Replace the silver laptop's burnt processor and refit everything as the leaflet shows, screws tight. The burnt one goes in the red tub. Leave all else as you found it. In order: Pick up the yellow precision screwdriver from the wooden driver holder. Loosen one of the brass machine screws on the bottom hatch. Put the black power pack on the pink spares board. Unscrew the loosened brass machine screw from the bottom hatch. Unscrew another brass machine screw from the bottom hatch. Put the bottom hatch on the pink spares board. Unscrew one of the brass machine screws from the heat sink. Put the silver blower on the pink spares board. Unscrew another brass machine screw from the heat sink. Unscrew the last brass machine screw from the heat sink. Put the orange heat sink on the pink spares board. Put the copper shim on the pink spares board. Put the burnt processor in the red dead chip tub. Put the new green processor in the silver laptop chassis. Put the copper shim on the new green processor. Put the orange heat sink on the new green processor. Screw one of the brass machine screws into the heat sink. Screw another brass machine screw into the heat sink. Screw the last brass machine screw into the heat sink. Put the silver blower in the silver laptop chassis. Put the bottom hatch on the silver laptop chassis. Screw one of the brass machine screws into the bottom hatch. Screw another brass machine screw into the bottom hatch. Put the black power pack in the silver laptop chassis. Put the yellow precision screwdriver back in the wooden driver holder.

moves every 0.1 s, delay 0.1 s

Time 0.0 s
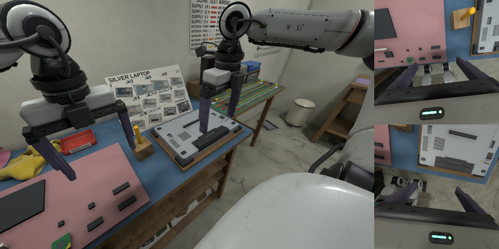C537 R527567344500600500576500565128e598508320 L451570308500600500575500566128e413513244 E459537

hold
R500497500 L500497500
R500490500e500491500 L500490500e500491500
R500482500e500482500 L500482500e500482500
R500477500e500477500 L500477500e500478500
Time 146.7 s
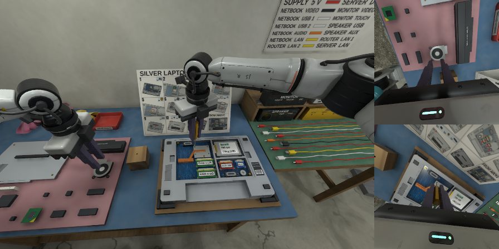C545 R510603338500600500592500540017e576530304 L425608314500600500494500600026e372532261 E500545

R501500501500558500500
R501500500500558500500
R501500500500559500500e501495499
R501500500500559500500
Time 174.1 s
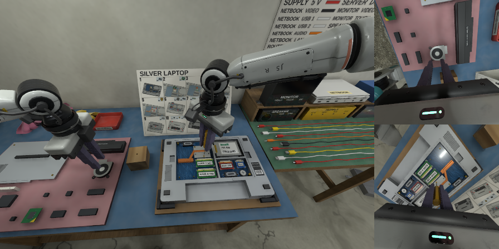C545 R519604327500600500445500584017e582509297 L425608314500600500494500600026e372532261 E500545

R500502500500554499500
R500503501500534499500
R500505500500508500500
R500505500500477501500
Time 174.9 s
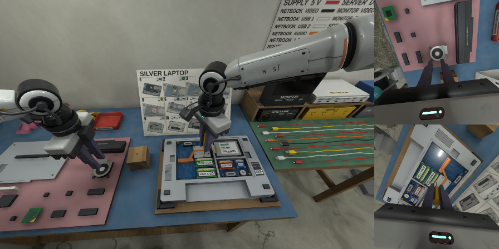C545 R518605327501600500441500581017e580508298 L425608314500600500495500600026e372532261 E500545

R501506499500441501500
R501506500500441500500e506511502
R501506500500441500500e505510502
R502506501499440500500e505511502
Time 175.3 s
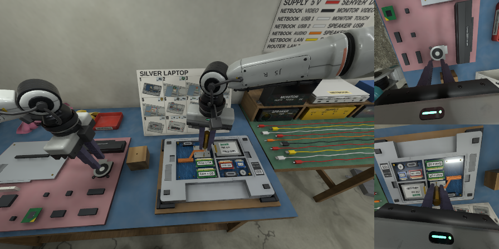C545 R519604327500600500400500507017e583512299 L425608314500600500494500600026e372532261 E500545

R502507501499440501500
R501507501500441501500
R501507501501441500500
R501507502500441500500
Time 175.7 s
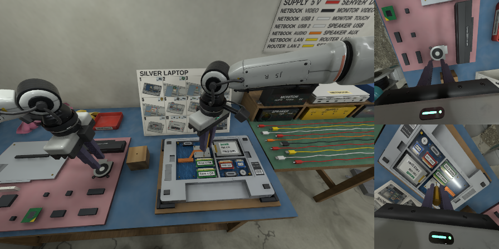C545 R519604327500600500431500428017e585516299 L425608314500600500494500600026e372532261 E500545

R501507502500441501500e504508501
R501507502500441501500
R500507502501440501500
R500507502500440500500
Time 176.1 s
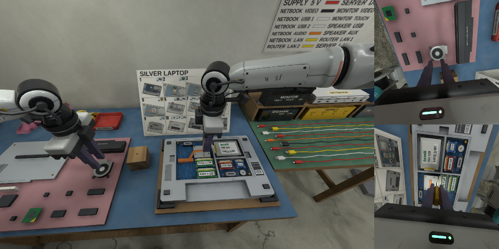C545 R519605327500600500512500401017e586519300 L425608314500600500494500600026e372532262 E500545

R499507502500441500500
R499507502500441501500
R499507501500441501500e504507500
R499507501500441501500e502504500
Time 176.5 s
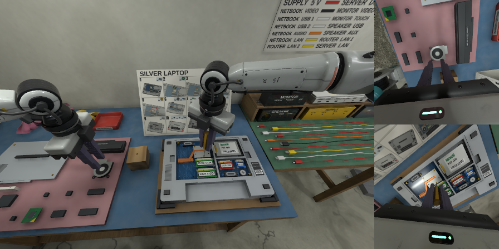C545 R519604328501600499584499446017e587523300 L425608314500600500494500600026e372532262 E500545

R499507501500441501500
R499507501500441501500
R499507500500440501500
R499507500500440501500
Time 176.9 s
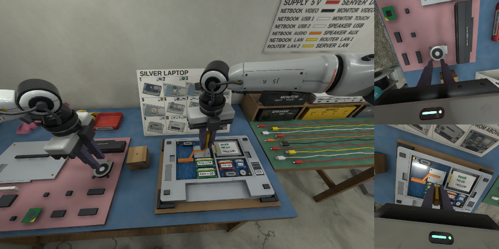C545 R519604328501600500595499530017e587524300 L425608314500600500495500600026e372532261 E500545

R499507500500445501500
R499507500500465501500
hold
hold
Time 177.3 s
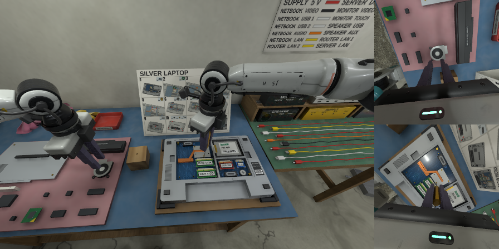C545 R519604328501600500559500580017e587527301 L425608314500600500495500600026e372532261 E500545

hold
R499501500
R499495499500503501500e500494499
R500494500500523500500e500493499
R501497500500546500500e499492499
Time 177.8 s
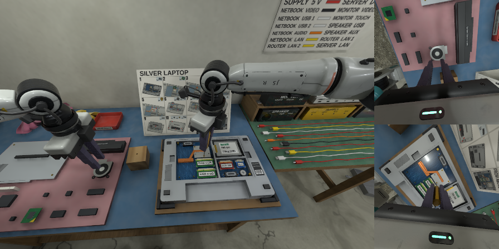C545 R518603327500600500561500579017e588525300 L425608313500600500494500600026e372532261 E500545

R500500500500556500500
R500500501500558500500
R501499501500558500500
R501499500500558500500
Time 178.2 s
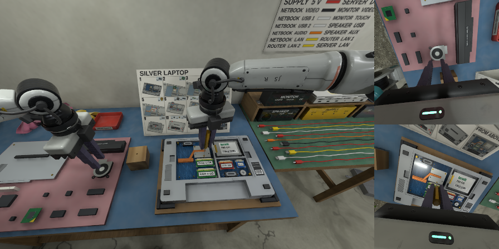C545 R519603327500600500599500515017e587523300 L425608314500600500494500600026e372532261 E500545

R501500499500558500500
R500501499500558500500e498492499
R500501500500558500500
R500499500501558500500
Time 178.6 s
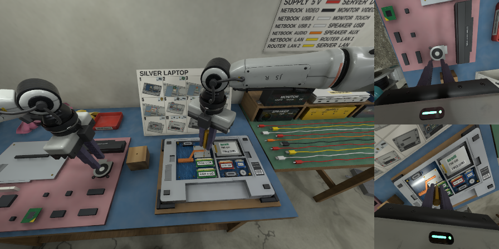C545 R519603327500600500574499433017e587521300 L425608314500600500494500600026e372532261 E500545

R500500499500558500500
R500500499500558500500e499491498
R500500500500558500500
R500500499500558500500
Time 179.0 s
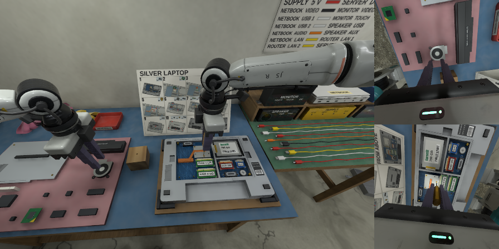C545 R519603327500600500507499400017e586518299 L425608314500600500494500600026e372532261 E500545

R500500500501558500500
R499500500501558500500e496489498
R500500499500558500500
R500499499500558500500
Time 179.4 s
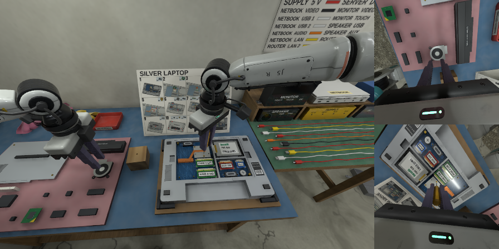C545 R519603327500600500420500439017e585514298 L425608314500600500494500600026e372532261 E500545

R499500499500558500500
R499500500500557500500e493488497
R499500500500558500500
R499499501500558500500
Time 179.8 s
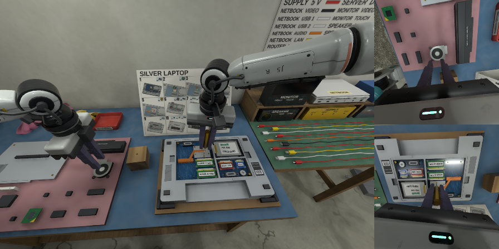C545 R519603327500600500402500522017e583510297 L425608314500600500494500600026e372532261 E500545

R500500501500558500500
R500501500500558500500
R499501501500558500500
R500502500500554500500e488487497
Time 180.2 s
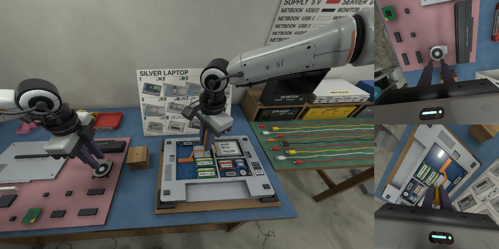C545 R518603327500600500455500589017e580505296 L425608314500600500495500600026e372532261 E500545

R500504500500534500500
R500506500500508500500
R501506500500477500500
R500504500500454500500 L500500500
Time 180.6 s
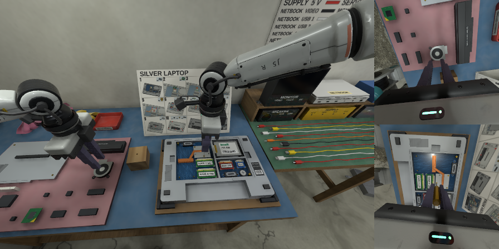C545 R518605327500600500503500600017e577502296 L425608314500600500494500600026e372532261 E500545

R500505500500443500500
R501505500500441500500
R501505500500441501500
R501505500500441501500
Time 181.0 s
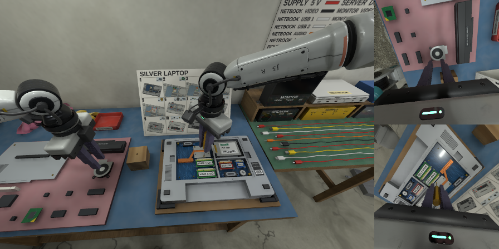C545 R518605327501600500441500581017e580507297 L425608314500600500495500600026e372533261 E500545

R500505501500441501500
R500505501500441500500e505511502
R500505501500441501500e505510502
R500505501500441501500e506511502
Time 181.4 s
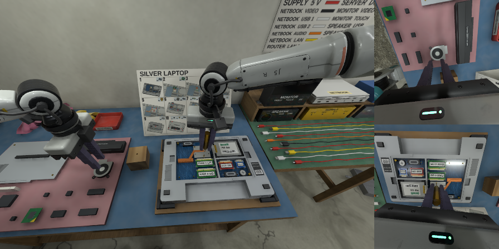C545 R519605327501600500400501496017e583512298 L425608314500600500494500600026e372532261 E500545

R500505501500441501500e506512502
R500505501500440501500e505512502
R500505501500440501500e505512502
R499505501499441501500e504511502
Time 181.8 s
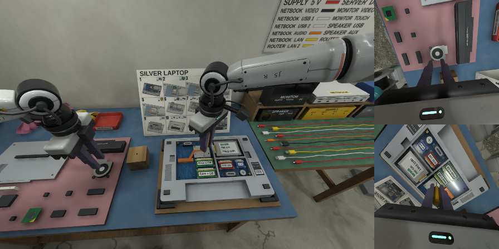C545 R519605327501600500439501420017e585515299 L425608314500600500494500600026e372532261 E500545

R499505501499441501500e504512502
R499505501499441502500e505510501
R499505501499441502500
R498505501500441501500
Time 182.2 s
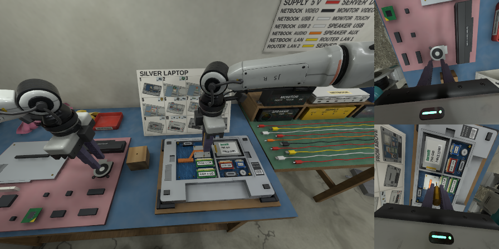C545 R519605327501600500512500401017e586519300 L425608314500600500494500600026e372532261 E500545

R498505500500441501500
R498505500499441501500
R498505500499441501500e502508501
R498505500499441501500e501507501
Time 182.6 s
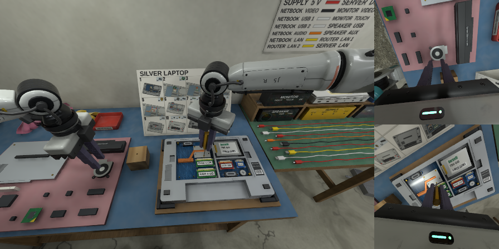C545 R519605328501600500589499455017e587522300 L425608314500600500494500600026e372532261 E500545

R498505499499440501500e501507501
R499505499499440501500e501507501
R499505499500441501500
R499505499500445501500
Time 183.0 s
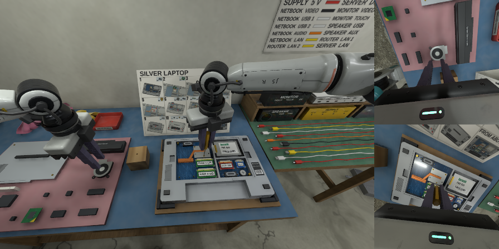C545 R519605328501600500591499541017e587524300 L425608314500600500494500600026e372532261 E500545

R499505499499465500500
R500505500499487500500
hold
hold
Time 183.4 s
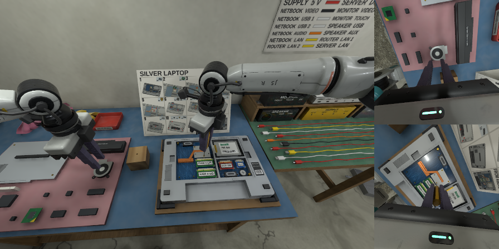C545 R518605328501600500559500581017e587526301 L425608314500600500494500600026e372532261 E500545

R500500499
R500495500500504501500
R500494500500524501500
R501497500500546500500e499493499
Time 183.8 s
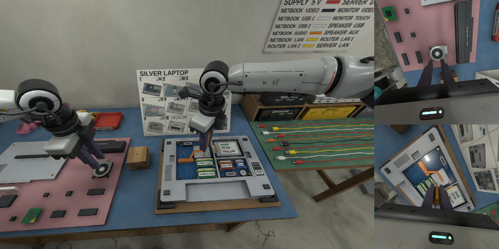C545 R518604327500600500561500579017e588525300 L425608313500600500495500600026e372532261 E500545

R501500500500556500500
R501500501500558500500
R501499501500558500500
R500500500500558500500e498492499
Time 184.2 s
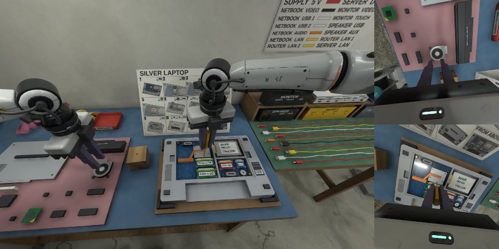C545 R519603328500600500599500514017e588523300 L425608314500600500495500600026e372532261 E500545

R500500499500558500500
R501500500500558500500
R501500500500558500500
R500500499500558500500e497492499
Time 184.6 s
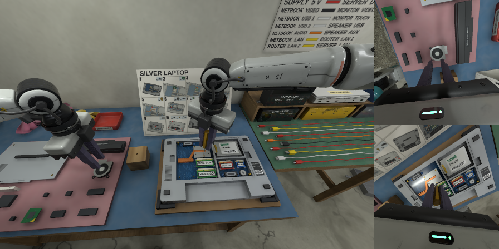C545 R519603328500600500574500433017e587520299 L425608314500600500494500600026e372532261 E500545

R500500499500558500500
R500500499500558500500
R500500499500558500500e498491498
R500500500501558500500
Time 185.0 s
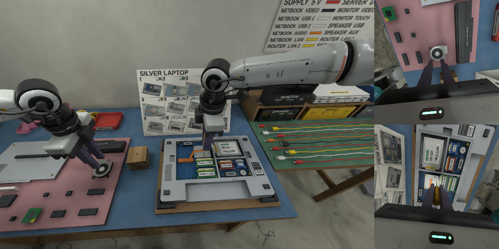C545 R519603327500600500496500400017e586517299 L425608314500600500494500600026e372532261 E500545

R499500500501558500500
R500500499500558500500e496490498
R500500499500558500500
R499499500500558500500
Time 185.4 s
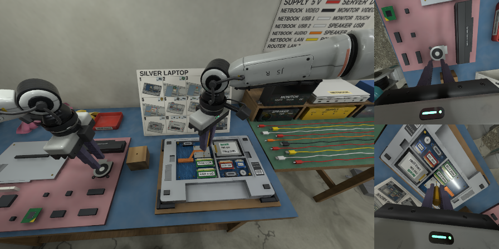C545 R519603327500600500420500440017e584513298 L425608314500600500494500600026e372532261 E500545

R499500500500558500500
R499500500500558500500e493487497
R499500500500558500500
R500500500500558500500
